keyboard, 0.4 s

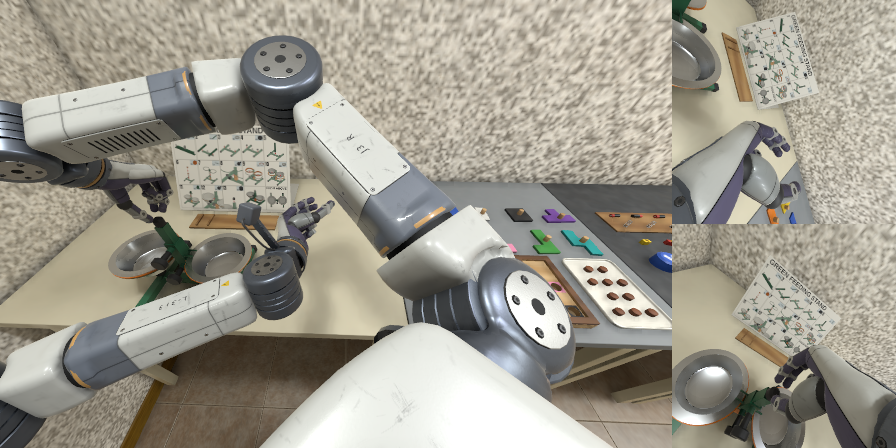R -380 315 364, 0 100 0, 8 0 100, 16, tips 15 31 125, 24 62 126, 7 63 125, -10 40 66, -21 39 60. L -36 319 390, 65 -2 76, 68 -45 -58, 45, tips 15 -16 124, 24 -77 126, 6 -77 125, -10 -40 66, -22 -39 59. Base. Head -47 44. Camera 1426, 0 69 72, 100 0 0

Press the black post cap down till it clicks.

R> r2 x16 thumb -1 7 0 index 0 -10 0 middle 0 -7 0 L> x1
